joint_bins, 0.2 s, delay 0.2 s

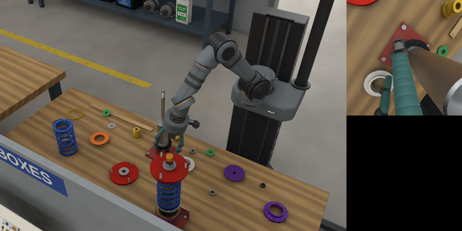R joints -7 41 33 118 -38 30 -3, 478 -236 69, -4 -24 -97, -19 -95 24, 90. Torso joints 665. Base. Camera 1413 295 1159, -67 -36 -65, -49 87 2

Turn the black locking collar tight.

134 122 143 93 138 169 163 173 128 128 128 128
